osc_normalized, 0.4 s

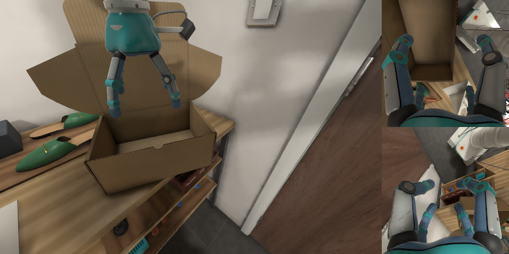R 348 -156 1124, 0 0 -100, 0 100 0, 52, tips 0 -33 123, 33 0 123, 0 33 123, -33 0 123. L 359 222 1040, 0 0 -100, -5 -100 0, 126, tips 0 70 123, 70 0 123, 0 -71 123, -70 0 123. Base. Head 24 36. Camera 156 35 1152, 74 33 -59, 41 -91 0

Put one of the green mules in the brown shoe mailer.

[-0.001, -0.003, 0.000, 0.000, 0.000, 0.000, 0.17, 0.000, 0.000, 0.000, 0.000, 0.000, 0.000, 0.000, 0.000, 0.000, 0.000, 0.000, 0.000, -0.187, 0.451, 0.302, 0.023, 0.004, 0.147, -1.00, 0.000, 0.000, 0.000, 0.000, 0.000, 0.000, 0.000, 0.000, 0.000, 0.000, 0.000, 0.000, 0.000, 0.000, 0.000, 0.000, 0.000]
